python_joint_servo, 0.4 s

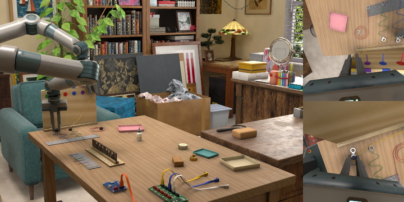R joints 79 31 -109 125 -121 67 -135, 463 -65 26, 11 17 -98, 83 -56 0, 18. L joints 109 3 -122 80 102 -58 155, 707 -50 202, 25 -4 -97, -96 14 -25, 16. Torso joints 720. Base. Camera -513 -2057 630, 62 75 -20, 77 -64 0
right.servo_j([1.383, 0.539, -1.906, 2.177, -2.116, 1.172, -2.356])
right.gripper.move(0.018)
left.servo_j([1.907, 0.045, -2.133, 1.392, 1.782, -1.005, 2.698])
left.gripper.move(0.016)
torso.move(0.720)
base.move(0.000, 0.000, 0.000)

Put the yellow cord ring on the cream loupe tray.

right.servo_j([1.489, 0.610, -1.851, 2.270, -1.993, 1.218, -2.347])
right.gripper.move(0.001)
left.servo_j([1.901, -0.010, -2.111, 1.343, 1.789, -1.005, 2.714])
left.gripper.move(0.000)
